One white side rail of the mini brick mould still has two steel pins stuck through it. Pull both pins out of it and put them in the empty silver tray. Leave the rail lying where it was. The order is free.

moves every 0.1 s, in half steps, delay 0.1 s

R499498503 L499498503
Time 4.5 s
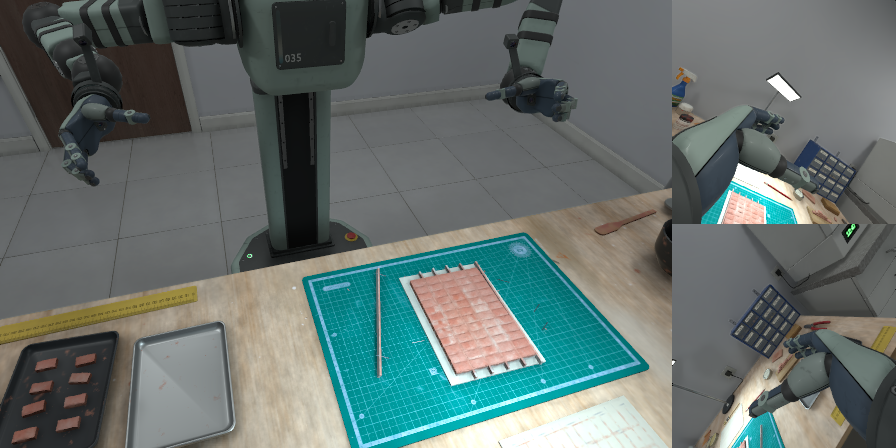C541 R429569365583498444446526420080t513490603i518589604m503590605r489590602e359566467 L567563390423488437436527572080t513510603i518411604m503411605r489410602e607541484

Rm500499500
Ri498500500m500484499r500491501
Ri496500500m500463488r500464495 L501500502
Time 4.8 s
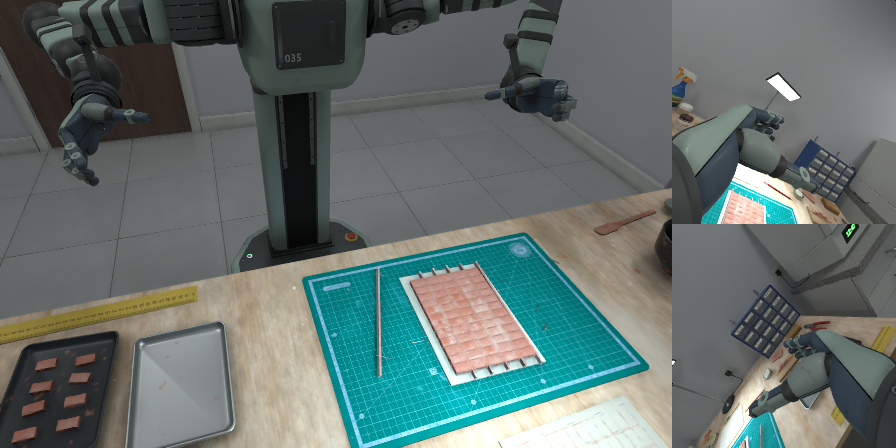C541 R428569365583498444446526420080t513490603i518589604m503589605r489590602e359566467 L567563390423488437436527572080t513510603i518411604m503411605r489410602e607541484

Ri496500500m501453468r502446473
Ri497500500m502464463r502457456
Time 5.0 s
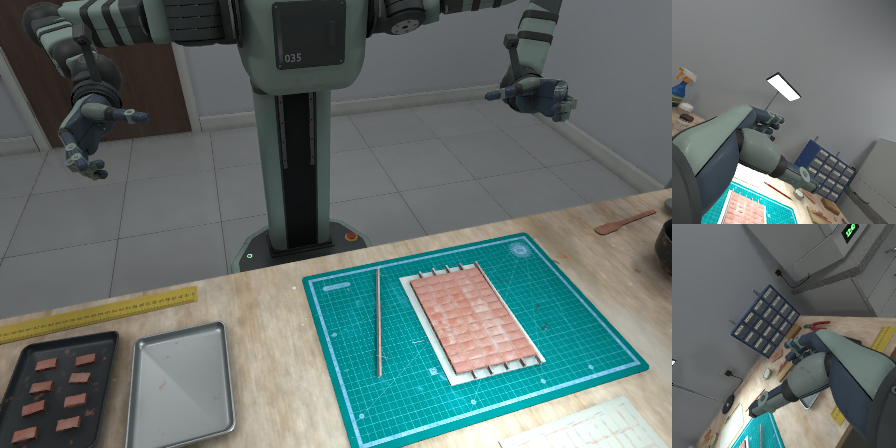C541 R428569365583498444446526420073t513490603i515589604m503562599r489566601e359566467 L567563390423488437436527572080t513510603i518411604m503411605r489410602e607541484

Rm501484473r502480460
Rm501496488
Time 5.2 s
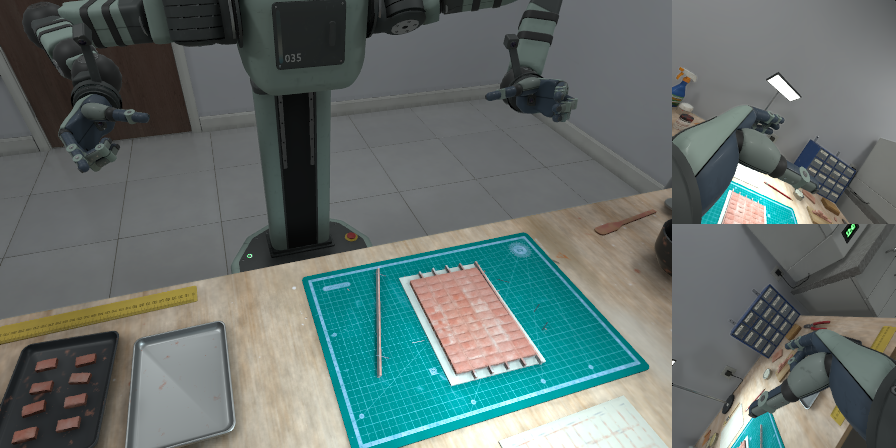C541 R429569365583498444446526420061t513490603i513589604m505538572r491534569e359566467 L567563390423488437436527572080t513510603i518411604m503411605r489410602e607541484

Rm500499494
Rm500500496r500500498
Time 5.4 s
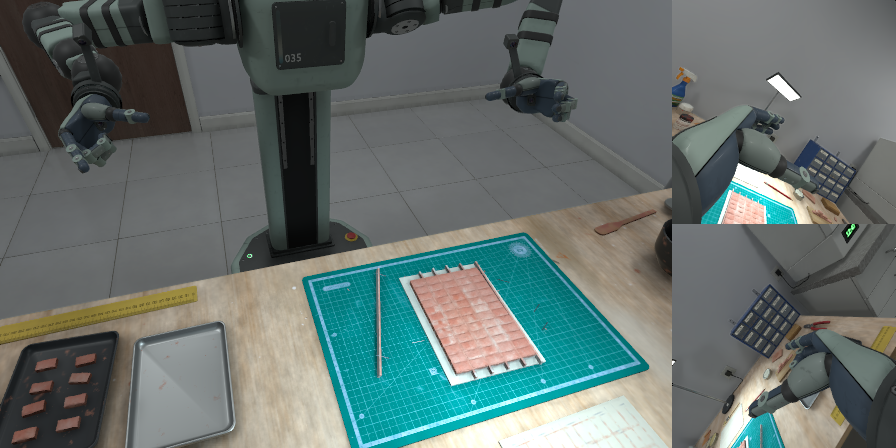C541 R429569365583498444446526420060t513489603i513589604m505537566r491534557e359566467 L567563390423488437436527572080t513510603i518411604m503411605r489410602e607541484

Rm500500497r500500499 Lt506497501i500497499m500499500
Lt531478501i501492497m500492499r500497499
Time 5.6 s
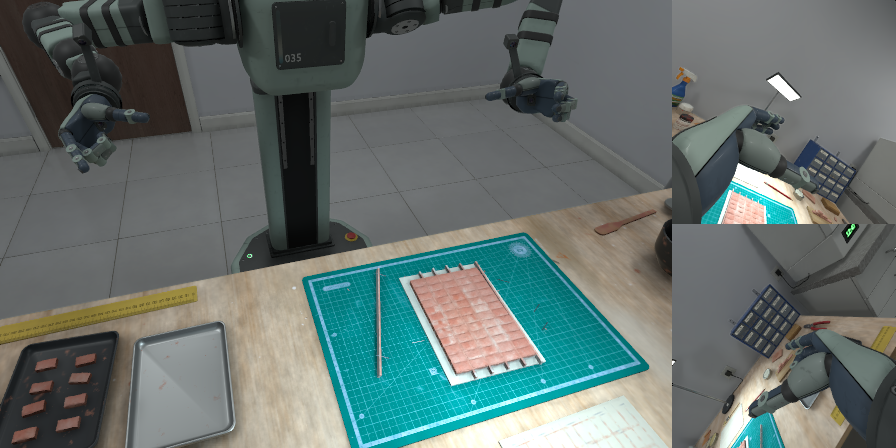C541 R429569365583498444446526420060t513489603i513589604m505537564r491534556e359566467 L567563390423488437436527572080t513510603i518411604m503411605r489410602e607541484

Lt549452489i503479488m500481496r499489496
Lt543430472i504474481m500470487r497477487
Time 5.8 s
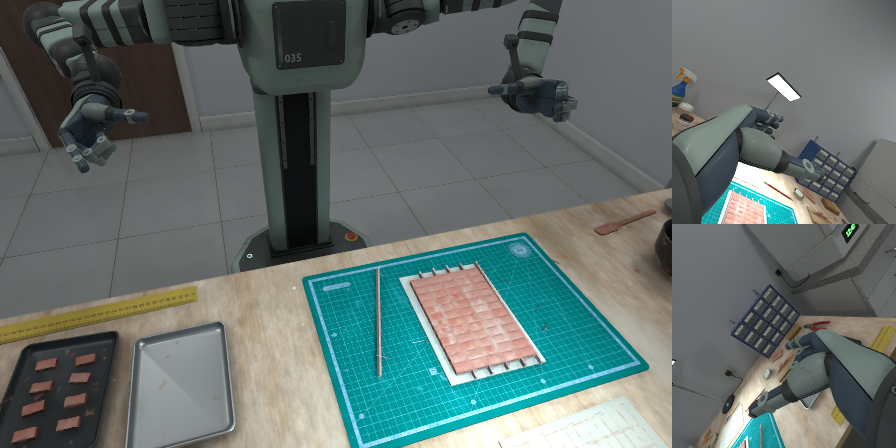C541 R429569365583498444446526420061t513489603i513589604m505537562r491534556e359566467 L567563390423488437436527572080t532500605i518406602m503406605r489408602e607541484

Lt510425460i504477481m500471483r496474483
Lt488446469m500484489
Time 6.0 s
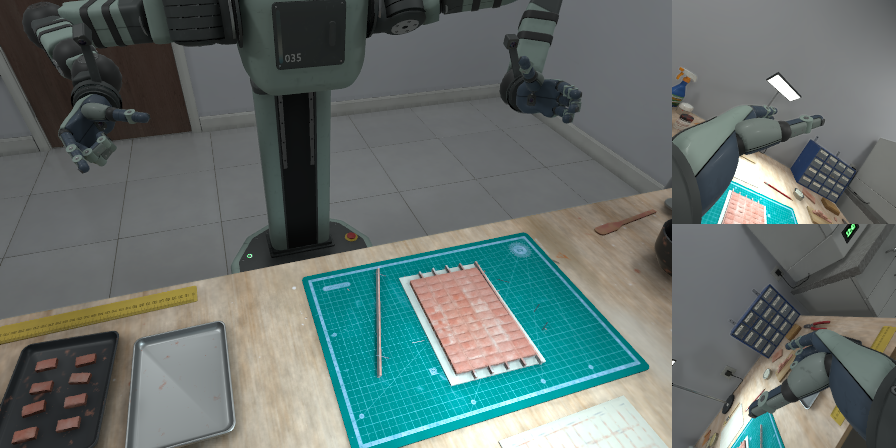C541 R429569365583498444446526420061t513489603i513589604m505537562r491534556e359566467 L567563390423488437436527572056t567456588i521389591m503386598r488393595e607541484

Li501496496m500492493r499492493
Lt492492495i499500500m500498498r500497497
